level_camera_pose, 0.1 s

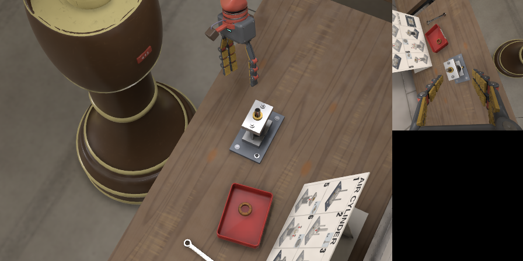R 5 1524 896, 6 92 -39, -67 33 67, 80. Camera 1767, -7 90 43, 100 8 0
R501881474506592461433533567080

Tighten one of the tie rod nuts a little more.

R494879479507582443412532535082
